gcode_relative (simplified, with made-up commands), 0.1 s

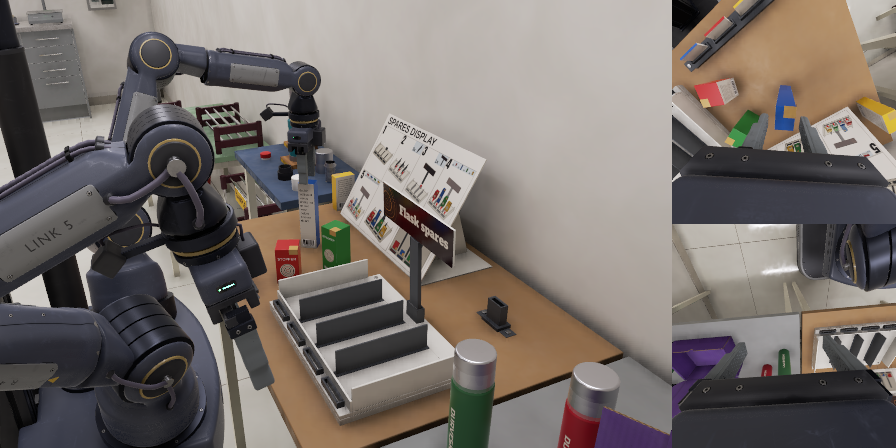R 164 -380 293, 20 0 -98, 0 100 0, 110. L 496 328 187, 0 0 -100, 62 78 0, 44. Base. Camera 64 -886 667, 35 84 -43, 92 -39 -3

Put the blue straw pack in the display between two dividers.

T2 G91 G1 X-0.1 Y0.1 Z-7.0
